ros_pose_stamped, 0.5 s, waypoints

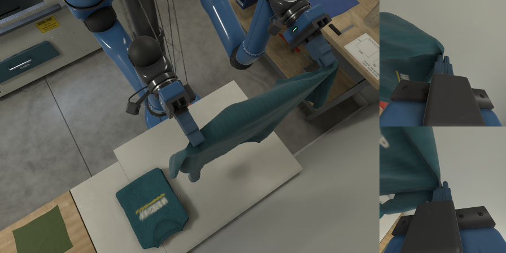R 657 -187 802, 98 -1 -20, 20 0 98, 3. L 661 191 803, 98 -1 -20, 20 0 98, 2. Base. Camera 742 -258 1243, -25 16 -95, 53 85 0
right_pose: {position: {x: 0.6567, y: -0.1875, z: 0.8017}, orientation: {x: 0.549, y: 0.544, z: 0.445, w: 0.452}}
right_gripper: {position: 0.0025}
left_pose: {position: {x: 0.6615, y: 0.1907, z: 0.8029}, orientation: {x: 0.550, y: 0.544, z: 0.445, w: 0.451}}
left_gripper: {position: 0.0024}
base: {forward: 0.0000, left: 0.0000, turn_left: 0.000}

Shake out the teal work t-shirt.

right_pose: {position: {x: 0.6569, y: -0.1871, z: 0.7892}, orientation: {x: 0.553, y: 0.548, z: 0.441, w: 0.448}}
right_gripper: {position: 0.0000}
left_pose: {position: {x: 0.6612, y: 0.1910, z: 0.7904}, orientation: {x: 0.550, y: 0.541, z: 0.447, w: 0.453}}
left_gripper: {position: 0.0000}
base: {forward: 0.0000, left: -0.0001, turn_left: 0.000}
